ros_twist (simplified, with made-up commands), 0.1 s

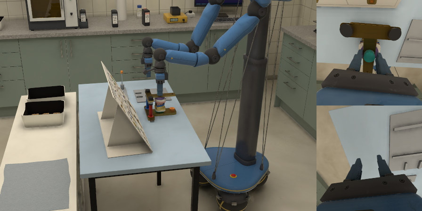R 542 -297 81, 0 0 -100, 23 97 0, 46. L 658 136 139, 0 0 -100, -37 -93 0, 41. Base. Camera 1590 2093 1065, -39 -82 -42, -90 43 0

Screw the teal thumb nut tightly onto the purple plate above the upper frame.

right_twist: {linear: {x: 0.000, y: 0.000, z: 0.000}, angular: {x: 0.00, y: 0.00, z: 0.00}}
right_gripper: {position: 0.046}
left_twist: {linear: {x: 0.004, y: -0.001, z: -0.003}, angular: {x: 0.00, y: 0.00, z: 0.02}}
left_gripper: {position: 0.001}
cmd_vel: {linear: {x: 0.000, y: 0.000}, angular: {z: 0.00}}
